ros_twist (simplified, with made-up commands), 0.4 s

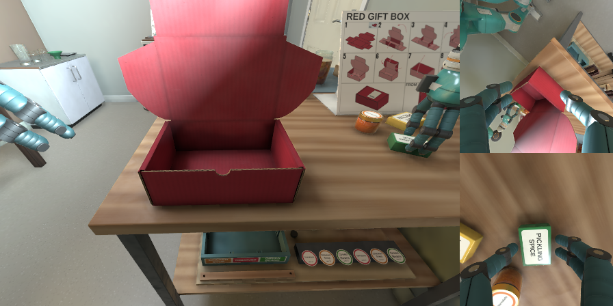R 521 -451 31, 0 0 -100, -86 52 0, 59, tips 0 -38 146, 12 38 147, -12 38 147. L 407 197 144, -3 -64 -77, 78 47 -42, 76, tips 0 47 146, 12 -46 146, -12 -47 146. Base. Head -4 37. Camera 195 -6 257, 80 -6 -60, -7 -100 0

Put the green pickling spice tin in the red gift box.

right_twist: {linear: {x: -0.001, y: -0.001, z: -0.016}, angular: {x: 0.00, y: 0.00, z: 0.00}}
right_gripper: {position: 0.040}
right_thumb: {thumb_x: 0.000, thumb_y: 0.015, thumb_z: 0.000}
right_index: {index_x: 0.000, index_y: -0.015, index_z: 0.000}
right_middle: {middle_x: 0.000, middle_y: -0.016, middle_z: 0.000}
left_twist: {linear: {x: 0.000, y: 0.000, z: 0.000}, angular: {x: 0.00, y: 0.00, z: 0.00}}
left_gripper: {position: 0.076}
left_thumb: {thumb_x: 0.000, thumb_y: 0.000, thumb_z: 0.000}
left_index: {index_x: 0.000, index_y: 0.000, index_z: 0.000}
left_middle: {middle_x: 0.000, middle_y: 0.000, middle_z: 0.000}
cmd_vel: {linear: {x: 0.000, y: 0.000}, angular: {z: 0.000}}
head: {pan: 0.00, tilt: 0.00}
